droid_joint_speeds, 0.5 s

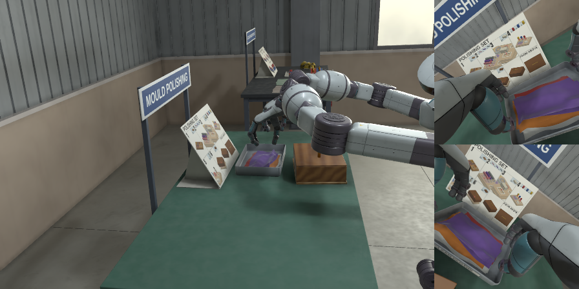R joints 125 69 -75 97 76 -71 25, 808 -448 145, 0 0 -100, 100 7 0, 43, tips 21 27 153, 30 90 154, 5 90 154. L joints 134 3 -85 78 60 -90 79, 830 -230 149, 1 0 -100, -100 -9 -1, 55, tips 21 -21 153, 30 -96 155, 6 -96 155. Torso joints 290. Base. Camera 628 1549 733, 22 -92 -31, -98 -21 -6

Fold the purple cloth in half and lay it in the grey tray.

[0.05, 0.05, 0.05, -0.03, 0.02, -0.11, -0.02, 0.30, 0.001, -0.034, 0.000, 0.000, 0.036, 0.000, 0.000, 0.036, 0.000, 0.07, 0.17, 0.05, 0.19, 0.07, -0.12, 0.05, 0.25, 0.000, 0.027, 0.000, 0.000, -0.026, 0.000, 0.000, -0.027, 0.000, 0.004, 0.000, 0.000, 0.000]
